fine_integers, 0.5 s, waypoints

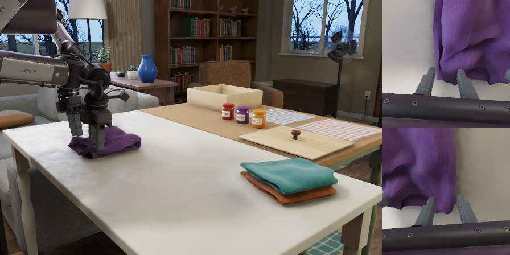R 217 -83 48, 2 21 -98, 0 -98 -21, 39. L 218 74 46, 4 -21 -98, -2 -98 21, 40. Base. Camera -202 -1057 367, 61 75 -26, 78 -63 0
21694,-8327,4758,-29307,33,-332,3864,21838,7384,4634,29291,-211,678,3951,0,0,0

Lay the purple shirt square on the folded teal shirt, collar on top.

21635,-8254,1853,-29313,45,-337,3864,21841,7381,1869,29290,-192,683,3951,-4,23,-1
